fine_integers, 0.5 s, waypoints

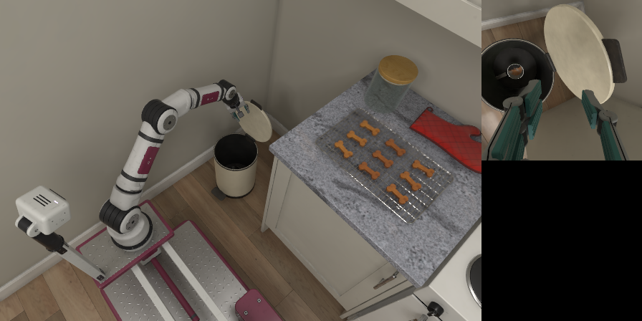R 505 -708 626, 1 -40 -92, -29 -88 38, 50. Camera -280 -7 1872, 40 -36 -85, -65 -76 2
50493,-70774,62623,27103,-3907,1002,5034

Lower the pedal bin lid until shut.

51244,-77019,66575,26909,792,280,4591
